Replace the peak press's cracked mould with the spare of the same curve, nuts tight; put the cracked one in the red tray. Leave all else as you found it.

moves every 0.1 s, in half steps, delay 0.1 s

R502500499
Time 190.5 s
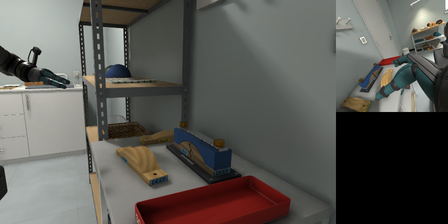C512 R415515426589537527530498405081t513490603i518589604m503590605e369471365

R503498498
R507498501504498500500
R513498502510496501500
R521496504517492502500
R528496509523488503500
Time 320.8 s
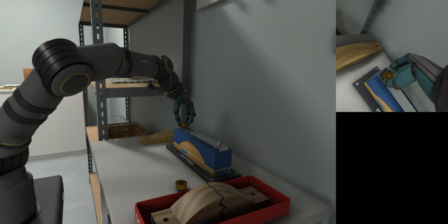C512 R512549436500600500587500549020t512522604i519554605m503555605e445500358

hold
hold
hold
hold
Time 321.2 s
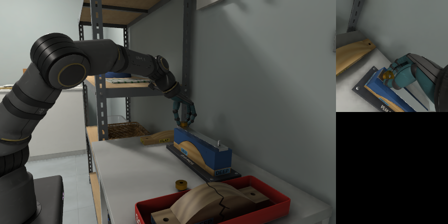C512 R512549437500600500592500538020t512521604i519553605m503555605e443499359

Rt505526490
hold
R501498497
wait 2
R501498497500518500500
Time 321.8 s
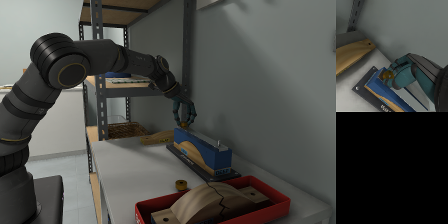C512 R512549436500600500592500538020t513522604i519554605m503555605e443499359

R501498497500534500500
R502498499500556500500
R502498499500570500500
R502498499500578500500e514516554
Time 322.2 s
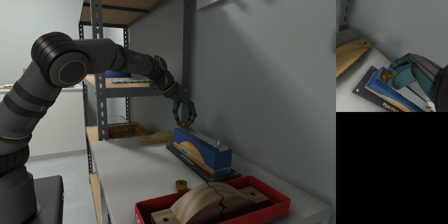C512 R512549436500600501598500518020t513522604i519554605m503555605e442498365

R502498499500580500500t506526491i498483493e530530552
R501498497500572500500e534538548
R501498497500560500500e530538541
R501498497500538500500
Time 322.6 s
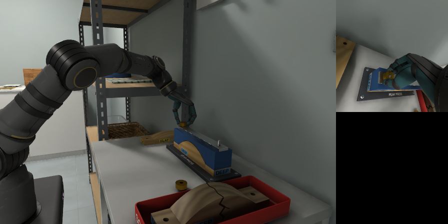C512 R512549437500600501598500479020t512521604i519553605m503555605e446502371

hold
hold
Rt509527490
hold
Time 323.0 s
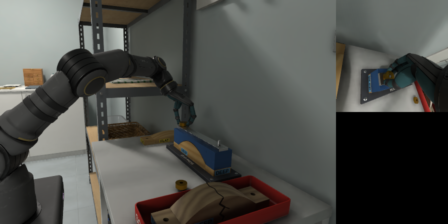C512 R512549437500600501593500463020t511521604i519553605m503555605e448505375

hold
Rt505514496i498492497m500494498
Rt499500500i500499500m500499500
Rt499499500i500501500m500501500
Rt500499500i500501500m500502500
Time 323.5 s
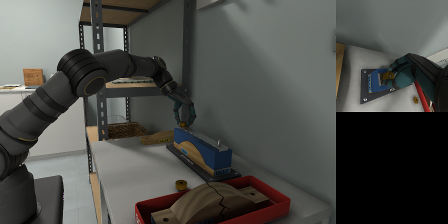C512 R512549437500600500593500463022t511520604i519554605m503556606e448505375

Rt501499500i500502500m500502500
Rt501498500i500502500m500503500
Rt501493500i500509500m500507500
Ri499512500m500507500
Rt501496500i499509500
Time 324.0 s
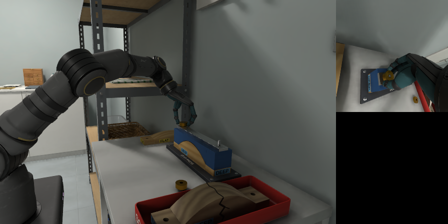C512 R512549436500600500593500463030t511517605i519558605m503561606e448505375

Ri499503500
hold
hold
R500500500500490500500
R500500500500474500500
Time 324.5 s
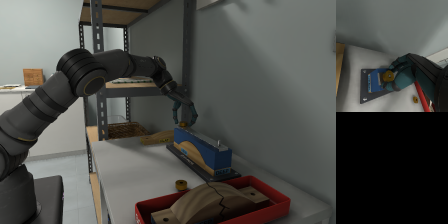C512 R512549436500600500593500464041t512513604i518566605m503566606e448505374

R499500498500450500500
R499498498500430500500
R499498498500416500500
R499498498500410500500
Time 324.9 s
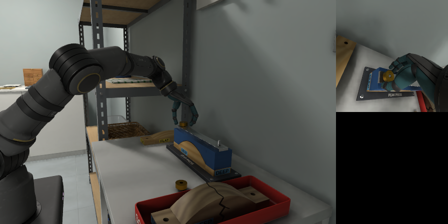C512 R512549436500600500600500499041t512513604i518566605m503566606e447503365

R499498498500406500500
R499498498502406499500
R501498497502412499500
R501498497502426499500
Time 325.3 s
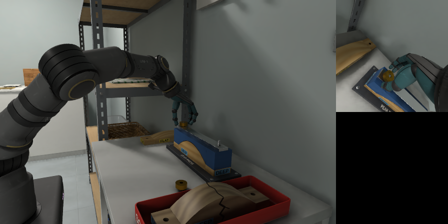C512 R512549436500600500589500545041t512513604i518566605m503566606e449505356

R501498497500446500500
R501500497500468500500
hold
hold
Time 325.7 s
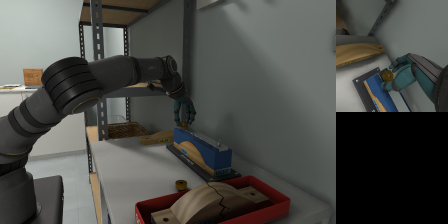C512 R512549436500600500572500570041t512513604i518566605m503566606e453511350

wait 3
Rt501504500i499497500m500496499
Rt501506500i499495500m500494499
Ri500495500
Rt500505500i500494500m500495500
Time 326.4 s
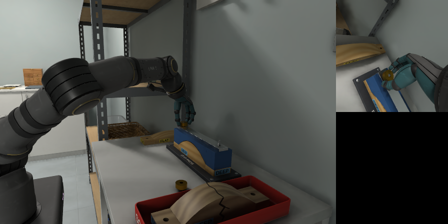C512 R512549436500600500571500570033t513516605i517563605m503561605e453511350

Rt500504500i500494500m500496500
Rt500504500i500494500m500496500
Rt500499500i500494500m500495500
Ri500499500
Rt500506499i500495499m500499500
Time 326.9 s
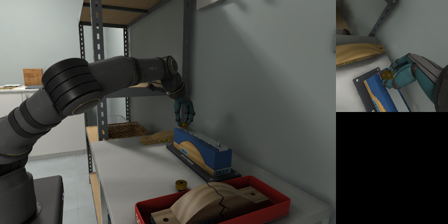C512 R512549436500600500571500570025t513518605i518557606m503556605e453511350

Rt501518496i500489497m501497499
Rt502526492i499483494m501494497
hold
R500498500500504500500t502525492i499482494m500492497
R500498500500516500500t503525491
R500498500500534500500t503526491m500492497e489480513
R500500500500554500500
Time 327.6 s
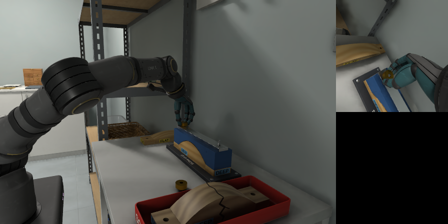C512 R512549436500600500573500568022t513521605i519555606m503555605e452510350

R502500499500568500500i498482493
R502498499500578500500t504523492i498484494
R503498498500580500500t507526491i498484494m500490497
R504498495500572500500t509527490i498483494m500488496
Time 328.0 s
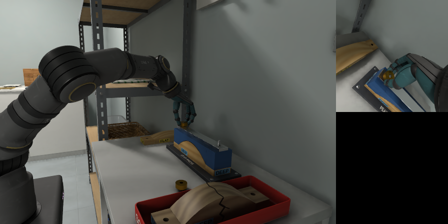C512 R511549437500600500592500539020t509522604i519553605m503557605e449505356

R503498494500560500500i498484494
R503498494500540500500t511527490i498485494
hold
R502498492
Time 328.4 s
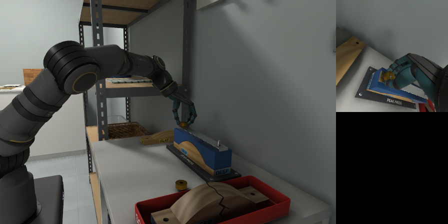C512 R512549437500600501600500505020t508522604i519552605m503557606e447502364

Rt513528489m500487495
hold
hold
Rt507515497i499492498m500493498
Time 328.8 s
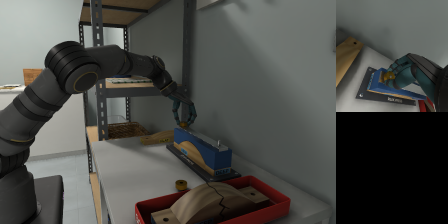C512 R512549437500600501600500502020t509522604i518552605m503557606e447502365

Rt499500500i500499500m501500500
R502496492t499499500i500501500m500501500
R502496492t499499500i500501500m500502500
R501494493t500499500i499502500m500502500
R502494495t500498499i499502499m500503499
